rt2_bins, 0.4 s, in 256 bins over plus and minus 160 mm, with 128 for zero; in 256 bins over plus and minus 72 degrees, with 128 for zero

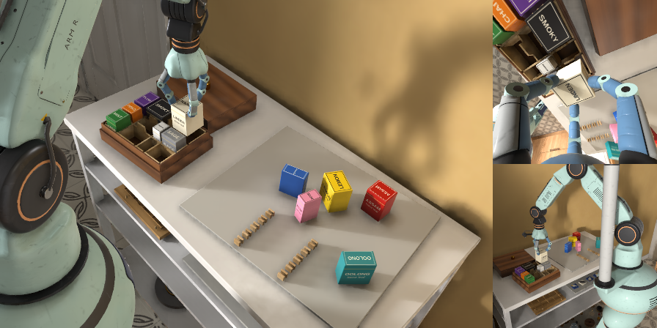R 451 225 149, -1 0 -100, 60 -80 -1, 53, tips 0 -36 146, 27 16 146, -32 17 146. Base. Camera -69 -485 824, 51 49 -71, 73 -68 5

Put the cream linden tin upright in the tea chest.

0 130 129 113 128 129 128 187 127 128 128 129 128 129 128 128 128 128 128 128
